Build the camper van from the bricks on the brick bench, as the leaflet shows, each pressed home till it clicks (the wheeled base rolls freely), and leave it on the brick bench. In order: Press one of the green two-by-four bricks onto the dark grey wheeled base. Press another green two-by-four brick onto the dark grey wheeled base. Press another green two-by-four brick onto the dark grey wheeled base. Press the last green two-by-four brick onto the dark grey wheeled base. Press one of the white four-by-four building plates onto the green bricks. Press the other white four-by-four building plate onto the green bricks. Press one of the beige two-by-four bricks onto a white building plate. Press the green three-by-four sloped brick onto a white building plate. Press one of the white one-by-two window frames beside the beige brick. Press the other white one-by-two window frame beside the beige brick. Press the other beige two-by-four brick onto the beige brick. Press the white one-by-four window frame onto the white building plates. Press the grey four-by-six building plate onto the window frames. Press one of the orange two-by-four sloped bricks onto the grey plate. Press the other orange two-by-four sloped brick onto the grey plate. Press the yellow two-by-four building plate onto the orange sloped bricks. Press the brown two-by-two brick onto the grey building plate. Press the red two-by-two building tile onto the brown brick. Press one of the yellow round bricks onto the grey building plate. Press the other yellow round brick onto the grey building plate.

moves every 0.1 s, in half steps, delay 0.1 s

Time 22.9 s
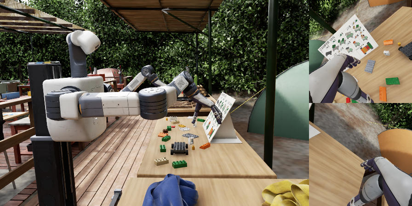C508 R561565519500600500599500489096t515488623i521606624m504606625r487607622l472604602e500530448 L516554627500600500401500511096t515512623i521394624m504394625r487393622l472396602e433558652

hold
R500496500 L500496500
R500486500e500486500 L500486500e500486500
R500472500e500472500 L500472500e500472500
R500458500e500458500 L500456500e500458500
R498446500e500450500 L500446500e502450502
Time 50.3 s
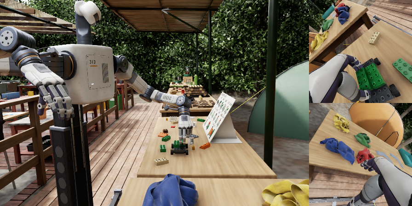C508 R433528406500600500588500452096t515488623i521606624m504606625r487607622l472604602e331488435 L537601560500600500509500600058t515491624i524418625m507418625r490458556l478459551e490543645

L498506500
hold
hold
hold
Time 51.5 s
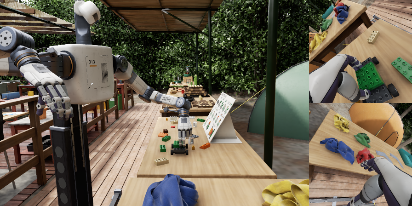C508 R432528406500600500588500452096t515488623i521606624m504606625r487607622l472604602e331488435 L536603560501600499509501600057t515491624i524419625m506418625r490457556l478459551e489545645

L500532504
hold
hold
hold
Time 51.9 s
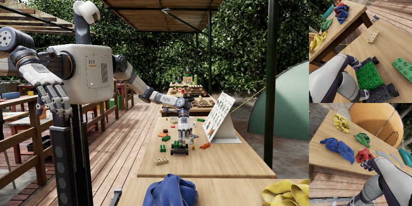C508 R432528406500600500588500452096t515488623i521606624m504606625r487607622l472604602e331488435 L536603559501600499509501600057t515491624i524419625m506418625r490457556l478459551e489545644

hold
hold
L502514506t503461491i498520496m500519495
L502500506t501485499i499508500m500507499
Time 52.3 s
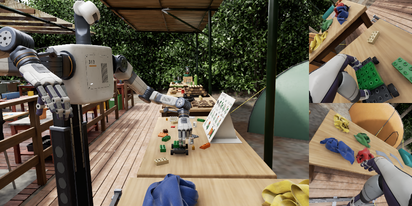C508 R432528406500600500588500452096t515488623i521606624m504606625r487607622l472604602e331488435 L536603559501600499509501600057t515491624i524419625m506418625r490457556l478459551e489545644

L502498504t500501500i500499500m500499500
L500494502t500503500i500497500m500497500
L494484502t500504500i500495500m500495500
L484472504500498500500t500513499i500485500m500485500r500500503l500501501
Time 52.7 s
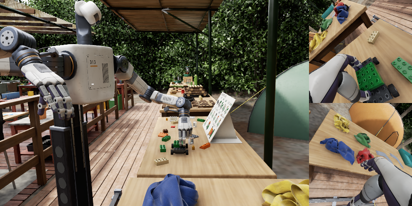C508 R433528406500600500588500452096t515488623i521606624m504606625r487607622l472604602e331489435 L536603560500600500509500600063t515494624i524417625m506416625r490457556l478459551e489544645

L458464513500494500500t500518499i500481500m500480500r500502506l501502505
L430466525500488500500t500513499m500486500r500501504l501501504
L400474535502486500500t500505500i500494500r500503504l501501506
L389482538502484500500t500499501r500502504
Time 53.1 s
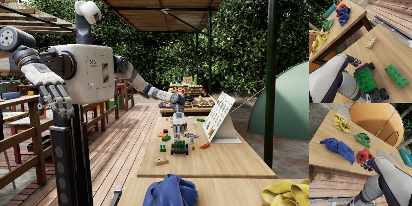C508 R433528406500600500588500452096t515488623i521606624m504606625r487607622l472604602e331488435 L527596563500600500504500600096t515511623i524397625m507398625r490458561l478460555e486538652

L402490529500488502500l500501504
L432496519498490502500l500500502e478442534
L468502508t500499500r500500502
L488502504r500499501
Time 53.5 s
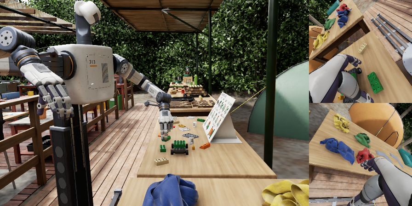C508 R432528406500600500588500452096t515488623i521606624m504606625r487607622l472604602e331488435 L510594568500600500496500600096t515509624i524398625m507398625r490460565l478461559e479524663

hold
hold
hold
L500512500t500493500i500506500m500505500
L500524500
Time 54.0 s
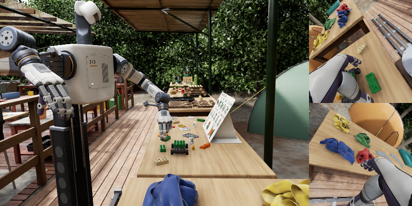C508 R433528406500600500588500452096t515488623i521606624m504606625r487607622l472604602e331488435 L510595569500600500496500600096t515508624i524397625m507398625r490460566l478461559e478522664

L498542502500502500500t500494500i500505500m500505500
L498554502t500496500i500504500m500505500
L498562500i500504500m500505500
L498556500t500489501i500504501m500504500
